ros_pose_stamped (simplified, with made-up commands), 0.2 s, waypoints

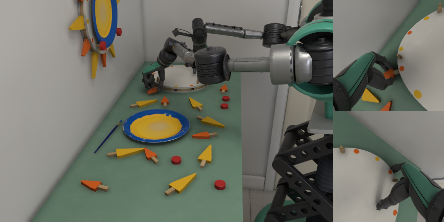R 607 -265 34, -4 18 -98, 20 -96 -19, 96, tips 16 -12 123, 23 111 122, 7 106 126, -10 40 66, -21 39 60. L 694 -22 22, 0 0 -100, -100 5 0, 22, tips 12 -29 124, 23 -66 125, 6 -66 125, -10 -43 56, -22 -42 51. Base. Camera 19 1131 603, 42 -78 -46, -89 -46 -3
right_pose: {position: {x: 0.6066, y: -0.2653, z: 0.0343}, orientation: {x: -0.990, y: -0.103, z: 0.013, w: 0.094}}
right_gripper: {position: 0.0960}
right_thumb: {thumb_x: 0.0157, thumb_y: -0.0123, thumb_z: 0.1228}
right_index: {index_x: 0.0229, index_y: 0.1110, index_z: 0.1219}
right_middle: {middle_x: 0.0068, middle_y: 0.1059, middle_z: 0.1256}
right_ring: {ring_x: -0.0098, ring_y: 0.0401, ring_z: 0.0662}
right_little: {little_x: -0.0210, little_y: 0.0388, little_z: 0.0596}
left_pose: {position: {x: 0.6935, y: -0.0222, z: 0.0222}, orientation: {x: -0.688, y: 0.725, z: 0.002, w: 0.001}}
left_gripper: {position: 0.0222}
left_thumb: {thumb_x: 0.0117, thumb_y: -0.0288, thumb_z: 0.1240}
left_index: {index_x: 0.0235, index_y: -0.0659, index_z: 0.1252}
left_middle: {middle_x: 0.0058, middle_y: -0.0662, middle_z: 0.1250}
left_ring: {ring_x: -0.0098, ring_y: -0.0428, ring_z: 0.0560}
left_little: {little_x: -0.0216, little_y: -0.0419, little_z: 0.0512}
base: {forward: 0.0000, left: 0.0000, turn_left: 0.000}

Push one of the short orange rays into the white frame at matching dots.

right_pose: {position: {x: 0.6071, y: -0.2635, z: 0.0349}, orientation: {x: -0.990, y: -0.106, z: 0.011, w: 0.096}}
right_gripper: {position: 0.0915}
right_thumb: {thumb_x: 0.0155, thumb_y: -0.0127, thumb_z: 0.1235}
right_index: {index_x: 0.0239, index_y: 0.1030, index_z: 0.1249}
right_middle: {middle_x: 0.0067, middle_y: 0.1056, middle_z: 0.1255}
right_ring: {ring_x: -0.0099, ring_y: 0.0402, ring_z: 0.0654}
right_little: {little_x: -0.0211, little_y: 0.0393, little_z: 0.0592}
left_pose: {position: {x: 0.6893, y: -0.0339, z: 0.0207}, orientation: {x: -0.686, y: 0.728, z: 0.001, w: -0.002}}
left_gripper: {position: 0.0073}
left_thumb: {thumb_x: 0.0180, thumb_y: -0.0610, thumb_z: 0.1109}
left_index: {index_x: 0.0211, index_y: -0.0470, index_z: 0.1183}
left_middle: {middle_x: 0.0054, middle_y: -0.0495, middle_z: 0.1182}
left_ring: {ring_x: -0.0099, ring_y: -0.0428, ring_z: 0.0554}
left_little: {little_x: -0.0214, little_y: -0.0415, little_z: 0.0510}
base: {forward: 0.0000, left: -0.0003, turn_left: 0.000}
